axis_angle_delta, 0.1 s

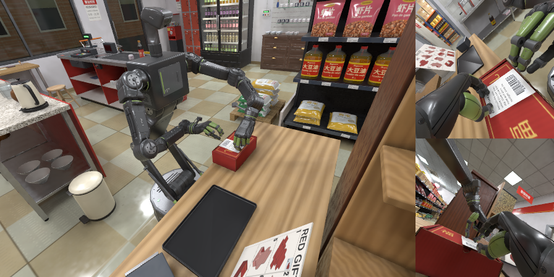R 408 -30 912, 89 5 -46, 46 -9 88, 22, tips 15 28 125, 24 65 126, 6 65 125, -10 40 66, -21 39 59. L 531 -33 890, 0 -2 -100, 4 100 -2, 21, tips 17 -30 123, 24 -66 125, 6 -66 125, -10 -41 65, -21 -40 58. Base. Camera 868 -758 1477, -49 67 -56, 83 56 -7

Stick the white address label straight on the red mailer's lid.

right position: -1.0 -3.4 1.1; rotation: 0.02 0.86 0.50 1.4; gripper: 2.3; thumb: 0.0 0.0 0.0; index: 0.0 -0.1 0.0; middle: 0.0 0.0 0.0; ring: 0.0 0.0 0.0; little: 0.0 0.0 0.0
left position: -1.2 0.3 0.8; rotation: 0.71 0.39 0.58 0.2; gripper: 2.4; thumb: -0.2 0.3 0.1; index: 0.0 0.0 0.0; middle: 0.0 -0.1 0.0; ring: 0.0 0.0 -0.1; little: 0.0 0.0 0.1
base: 0.0 0.0 0.0
